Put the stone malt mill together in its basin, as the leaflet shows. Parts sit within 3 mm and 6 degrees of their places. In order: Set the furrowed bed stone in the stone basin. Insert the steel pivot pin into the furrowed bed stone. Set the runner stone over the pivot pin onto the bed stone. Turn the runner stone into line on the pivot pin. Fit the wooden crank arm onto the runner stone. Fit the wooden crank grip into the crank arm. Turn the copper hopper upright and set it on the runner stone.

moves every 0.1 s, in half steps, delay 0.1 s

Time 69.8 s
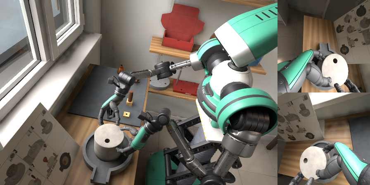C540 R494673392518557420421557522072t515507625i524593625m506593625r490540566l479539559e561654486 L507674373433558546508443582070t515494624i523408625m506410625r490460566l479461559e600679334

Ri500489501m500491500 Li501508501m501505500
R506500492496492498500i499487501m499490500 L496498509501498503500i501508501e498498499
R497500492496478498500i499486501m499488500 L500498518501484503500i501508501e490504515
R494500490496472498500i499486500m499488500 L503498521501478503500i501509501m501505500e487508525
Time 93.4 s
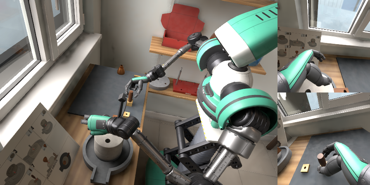C540 R518690466471568432408500539037t515519625i523572626m506570626r490540566l478539560e614626541 L480660386492571570599500512065t515494624i523413626m506413625r490460566l479461559e577662319

Rt500506500i500494500m500494500
Rt500506500i500494500m500494500
Rt500506500i500494500m500494500
Rt500502499i500494499m500499499
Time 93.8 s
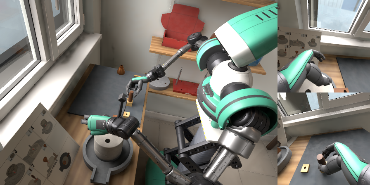C540 R518690466471568432408500539024t515525625i523565626m506563626r490540566l478539560e614626541 L480660386492571570599500512065t515494624i523413626m506413625r490460566l479461559e577662319

Rt500506498i500497499m500497498
Rt501513496i499496498m500494497r500500498l500501498
Rt502520495i499493498m500492497r500500497l501500497
Ri499491497m499491497l501501497
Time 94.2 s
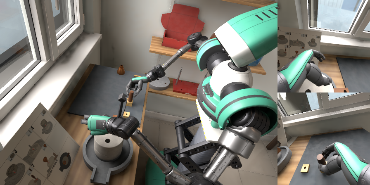C540 R518690466471568432408500539022t515526624i524564625m507563625r490540565l478539559e614626541 L480660386492571570599500512065t515494624i523413626m506413625r490460566l479461559e577662319

Rr500500497l501501497
R500498500r500500497
R500490500m500491496l500500498
R500480500r500500497l500500498
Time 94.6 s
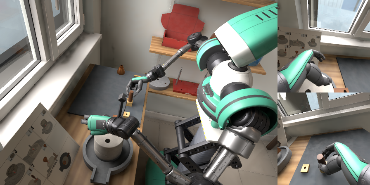C540 R518690466471568432408500539021t515527624i524563625m506562625r490540561l479540555e614626541 L480660386492571570599500512065t515494624i523413626m506413625r490460566l479461559e577662319

R500460500
R498442499r500501497l500501498
R492430494
R480430490
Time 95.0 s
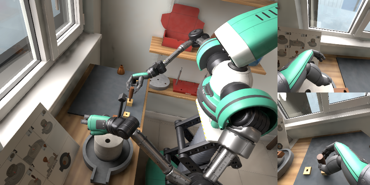C540 R517681466471568432408500539021t516527624i524563625m507562625r490541558l478541553e614621542 L480660386492571570599500512065t515494624i523413626m506413625r490460566l479461559e577662319

R456434480r500501498l500501498
R436440466
R426448452
R427452441r500502499
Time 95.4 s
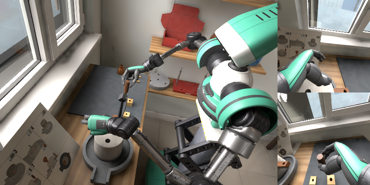C540 R508668461472568432408500539021t516527624i524563625m507562625r490542556l478542551e610625541 L480660386492571570599500512065t515494624i523413626m506413625r490460566l479461559e577662319

R436456426
R448462416e411564442
R459466408e411552436
R466470403e414544430
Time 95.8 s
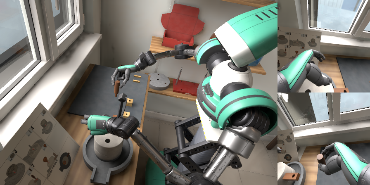C540 R495659446472568432408500538021t516527624i524563625m507562625r490543556l478542551e593642531 L480660386492571570599500512065t515494624i523413626m506413625r490460566l479461559e577662319

R478478397e423538426
R492484395e433532424
R513494397e450530430
R531504402e464530437
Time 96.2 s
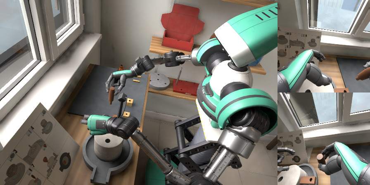C540 R491655424472568432408500538021t516527624i524563625m507562625r490543556l478542551e577650516 L480660386492571570599500512065t515494624i523413626m506413625r490460566l479461559e577662319

R537508422
R535510444
R521508470
hold
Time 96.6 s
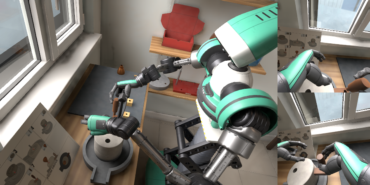C540 R499657410471568432408500539021t516527624i524563625m507562625r490543556l478542551e571655505 L480660385492571570599500512065t515494624i523413626m506413625r490460566l479461559e577662319

hold
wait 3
R500502500
R497506501499500497500
R496510500500500496500
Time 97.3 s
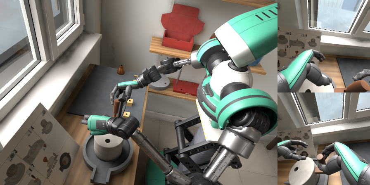C540 R499657409471568432408500539021t516527624i524563625m507562625r490543556l478542551e571656504 L480660386492571570599500512065t515494624i523413626m506413625r490460566l479461559e577662319

R496508500500500496500
R500508500
R500508500
R502510501
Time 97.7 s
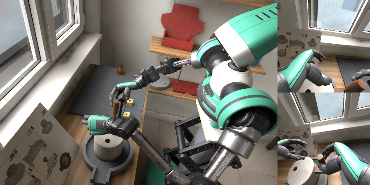C540 R498659409473568432408502539021t516527624i524563625m507562625r490543556l478542551e571656504 L480660386492571570599500512065t515494624i523413626m506413625r490460566l479461559e577662319

R502510501
R500510500
R500510500
R500510500
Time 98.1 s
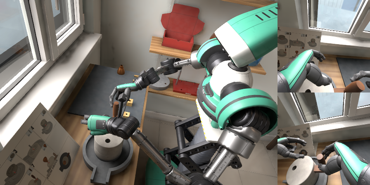C540 R498661409473568432408502539021t516527624i524563625m507562625r490543556l478542551e572657504 L480660386492571570599500512065t515494624i523413626m506413625r490460566l479461559e577662319

R500510500
R500508500
R502510501
R502510501
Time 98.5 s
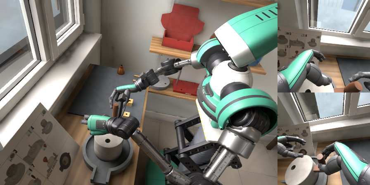C540 R498663409473568432408502539021t516527624i524563625m507562625r490543556l478542551e573658504 L480660386492571570599500512065t515494624i523413626m506413625r490460566l479461559e577662319

R500510500
R500510500
R500510500
R500508500
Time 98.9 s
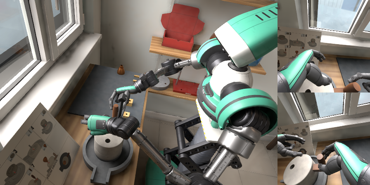C540 R498665409473568432408502539021t516527624i524563625m507562625r490543556l478542551e574658504 L480660386492571570599500512065t515494624i523413626m506413625r490460566l479461559e577662319

R500508500
hold
Rt503518495i498490497m499492497
hold
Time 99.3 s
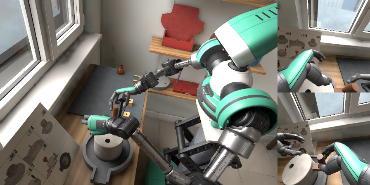C540 R498667409473568432408502539021t516527624i524563625m507562625r490543556l478542551e574659504 L480660386492571570599500512065t515494624i523413626m506413625r490460566l479461559e577662319

hold
Rt500509498i499495499m500496499
Rt499500500i501500500m501500500
Rt500499500i500501500m500501500
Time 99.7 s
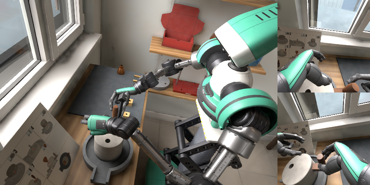C540 R498667409473568432408502539021t517526625i524563625m506562625r490543556l478542551e574659504 L480660386492571570599500512065t515494624i523413626m506413625r490460566l479461559e577662319

Rt500499500i500502500m500502500
Rt500498500i500502500m500502500
Rt500498500i500503500m500503500
Rt499493500i500508500m500510500r500498504l500499503
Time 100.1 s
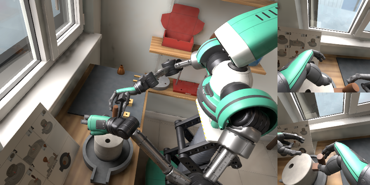C540 R498667409473568432408502539026t516524625i524566626m506564626r490543556l478542551e574659504 L480660386492571570599500512065t515494624i523413626m506413625r490460566l479461559e577662319

Rt499490500i500512500m500514500
Rt499493500m500511500r500498507l501498506
Rr500500504l500499504
Rr500500504l500500503
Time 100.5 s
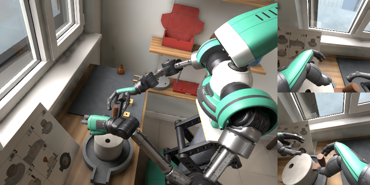C540 R498667409473568432408502539047t515515625i524578626m506578626r490541561l478540555e574659504 L480660386492571570599500512065t515494624i523413626m506413625r490460566l479461559e577662319

Rl500500502
Rr500500502
Rr500500502
Rl501500501
Rr500499501
R504494506e498492508
R507482517l500499501e500486518
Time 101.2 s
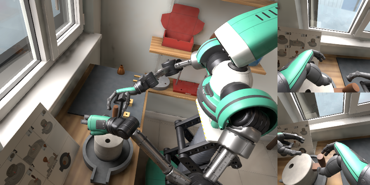C540 R498667409473568432408502539048t515515625i524578626m506578626r490541566l479540559e574659504 L480660386492571570599500512065t515494624i523413626m506413625r490460566l479461559e577662319

R513470533
R516460548501502498500
R520462563501506498500
R517468578504510497500
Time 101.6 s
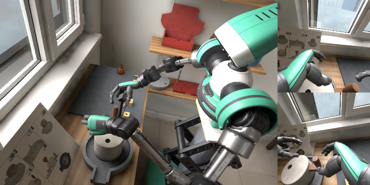C540 R501661417473569433408503540048t515515625i524578626m506578626r490540566l479539560e576656510 L480660386492571570599500512065t515494624i523413626m506413625r490460566l479461559e577662319

R513484591504514496500e538468559
R510500601505520494500e544464560
R507514606506524492500
R506518608506526492500
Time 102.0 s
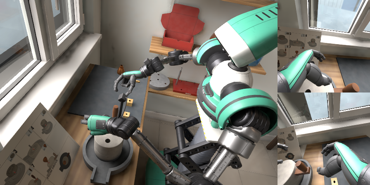C540 R503659436467572438414504550048t515515625i524578626m506578626r490540566l479539560e583650521 L480660386492571570599500512065t515494624i523413626m506413625r490460566l479461559e577662319

R504518609506526492500
R504518609507524490500
R504518609507524490500e547450541
R505518607508526493500e544446538
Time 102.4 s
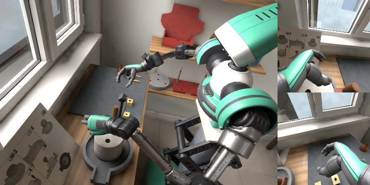C540 R504663459462576448424507565048t515515625i524578626m506578626r490540566l479539560e594643531 L480660386492571570599500512065t515494624i523413626m506413625r490460566l479461559e577662319

R505516607508526493500
R505516607506526492500
R504516609506526492500
R504518609506526492500
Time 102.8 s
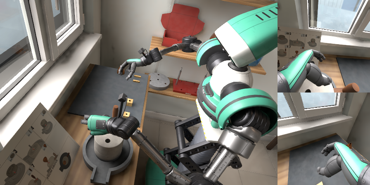C540 R504667482458581459438507578048t515515625i524578626m506578626r490540566l479539560e603631538 L480660386492571570599500512065t515494624i523413626m506413625r490460566l479461559e577662319

R504518609509526491500
R504518609509526491500
R504518609508526493500
R505516607506526492500
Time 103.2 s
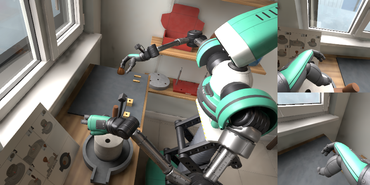C540 R505671505456585471454506588048t515515625i524578626m506578626r490540566l479539560e610622541 L480660386492571570599500512065t515494624i523413626m506413625r490460566l479461559e577662319

R505518607506526492500
R504518609506526492500
R504518609508526493500
R502516608509526491500
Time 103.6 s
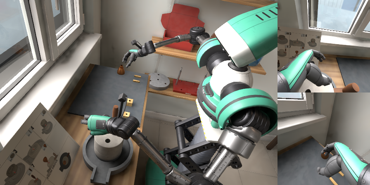C540 R505675528457588483471504596048t515515625i524578626m506578626r490540566l479539560e612617542 L480660386492571570599500512065t515494624i523413626m506413625r490460566l479461559e577662319

R503516597506524492500
R502514577505520494500
R502508550504512496500
R500502522503506499500
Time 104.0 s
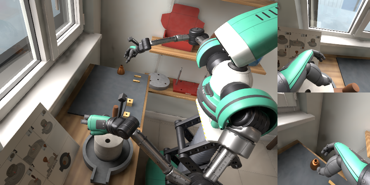C540 R506679547460591493486501599048t515515625i524578626m506578626r490540566l479539560e612618542 L480660386492571570599500512065t515494624i523413626m506413625r490460566l479461559e577662319

hold
hold
hold
hold
R487530498t500506500i500494500m500495500
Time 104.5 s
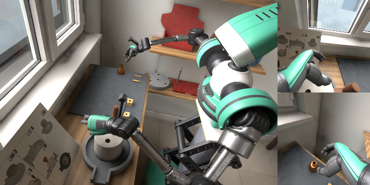C540 R506679548459591494487501599048t515515625i524578626m506578626r490540566l479539560e611619542 L480660386492571570599500512065t515494624i523413626m506413625r490460566l479461559e577662319

R475560496
R469572496i500494500m500495500
R472558497t500505500i500494500m500494500e472548484
R479542496t500505500i500494500m500495500e481530488
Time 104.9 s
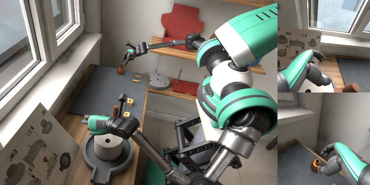C540 R502688548460591494487501599038t515520625i524573626m506573626r490540566l479539560e607628540 L480660386492571570599500512065t515494624i523413626m506413625r490460566l479461559e577662319

R488526496t500505500i500494500m500494500
R496514498t500506500i500494500m500494500
Rt500505500i500494500m500494500
Rt500506500i500494500m500494500
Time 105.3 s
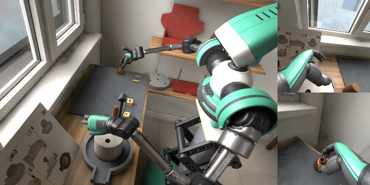C540 R498695547459591494487501599025t515526625i524565626m506566626r490540566l479539560e604633538 L480660386492571570599500512065t515494624i523413626m506413625r490460566l479461559e577662319

Rt500505500i499493500m500494500
Rt500506500i499493500m500494500
Rt500504499i499498499m500498499
Rt500509497i499497498m500498498r500500499l500500499
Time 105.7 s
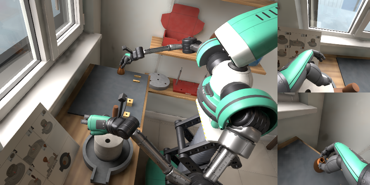C540 R498694547459591495487500599016t515529625i524559627m506561626r490540566l479539560e604633538 L480660386492571570599500512065t515494624i523413626m506413625r490460566l479461559e577662319

Rt501513496i499495498m500497498r500500497l501500497
Rt501510497i499495498m500497499
Rt501508498i499494498r500500497l501501497
Rr500500497l501500497
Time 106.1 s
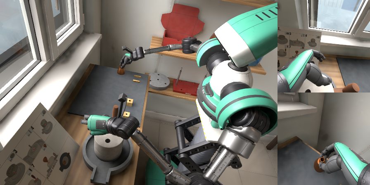C540 R498695547459591494487500599014t515532624i524560626m507560625r490540563l479539557e604633538 L480660386492571570599500512065t515494624i523413626m506413625r490460566l479461559e577662319

hold
R500498500t501509497m500497498r500500497l500500498 L502498501t500502500i500497500m500497500
R500490500r500500497l500500498 L515492505503500499500t500508500i500492500m500491500
R500480500t501510497 L530484511508498497500t500510500i500490500m500490500
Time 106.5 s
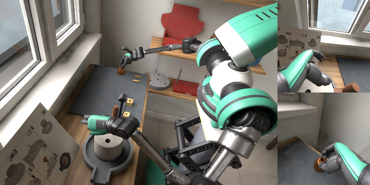C540 R499695547459591494487500599014t515531625i524560626m507560625r491540560l479539554e604633538 L480660386492571570599500512066t515494624i523413626m506413625r490460566l479461559e577662319

R502460496497500501500i499494498r499501498l500501498 L547474517513496496500
R503444490493500501500m499496499 L558468522516496495500
R505448467479498503500t501511497 L564466525518498496500
R508464439461496503500i499493498r500501499l500501499 L564466528519496494500
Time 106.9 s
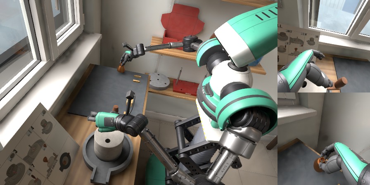C540 R499688546459591493488502599014t515532624i524560626m506560625r490541558l479540552e605630539 L488655389491566575599496514085t515504624i523403626m506403625r490460566l479461559e581664318

R511478425451496505500 L564472532521496493500
R511484420447496507500r500501499l500501499 L562478538526496493500
R512488419445496506500t502511497r500501499 L559484543529494492500
R512488419445494506500 L556490548532494489500
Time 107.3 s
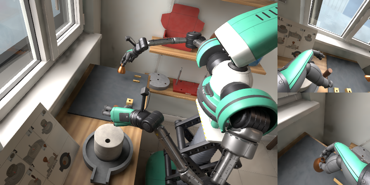C540 R500682531456583465485532594013t515532624i524559626m506560625r490541557l478541551e609624541 L501649396491554584598490517086t515504624i523403626m506403625r490460566l479461559e589668319

R512488419445494506500 L552498553537494489500
R512490419445494506500 L547506555537494489500
R510490418445494506500 L542510555537492489500
R510490418445496506500 L537514556537492489500
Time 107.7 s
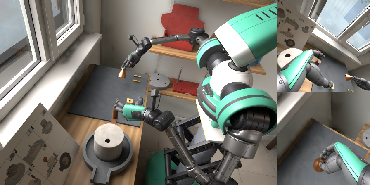C540 R503679513455562435480563575013t515532624i524559626m506560625r490542556l478542551e612618542 L512647407490533594596479518086t515504624i523403626m506403625r490460566l479461559e599676327

R511492416445496506500 L530522555538492490500
R511494416445496506500 L525528557538492490500e568520556
R511492416445494506500 L516536557537492489500e562514555
R509492415445494506500 L505542556537492489500e547508544
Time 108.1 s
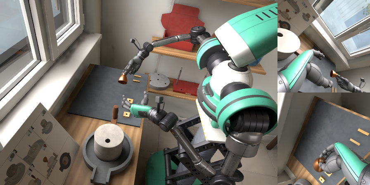C540 R505676495455531416475586545013t515532624i524559626m506560625r490542556l478542551e613616542 L519651419485508599593467516086t515504624i523403626m506403625r490460566l479461559e613681339

R510492413445496506500 L494550553534492490500e526502529
R511494411445496506500 L482558549531492491500e504502515
R509494411445496506500 L472562542529494492500e485504508
R507494414448496505500 L467560535524494492500e477504511
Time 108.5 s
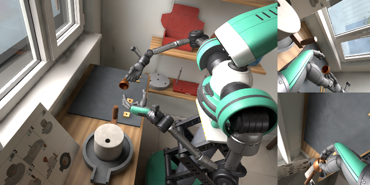C540 R507672477457496410470595510013t515532624i524559626m506560625r490542556l478542551e613624541 L518660430479485597590457512086t515504624i523403626m506403625r490460566l479461559e619682345

R507494428457496505500 L469552527519496494500e476504513
R507494445466498505500 L475538519513496496500e479502512
R505498471 L486522511
R503500490493500501500
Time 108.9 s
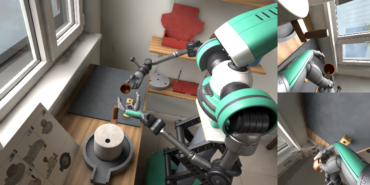C540 R509670463460467415467592479013t515532624i524559626m506560625r490542556l478542551e614639537 L511670436476472593587452508086t515504624i523403626m506403625r490460566l479461559e614683347

hold
hold
hold
hold
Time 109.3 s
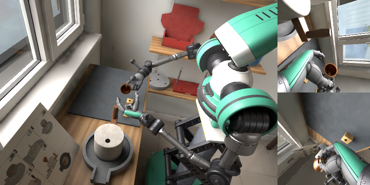C540 R509670462460464416467591476013t515532624i524559626m506560625r490542556l478542551e614641536 L511671436475471592587451509086t515504624i523403626m506403625r490460566l479461559e613683348

R499500497
hold
hold
hold
L496494522503502499500t500494500i500504500m500505500
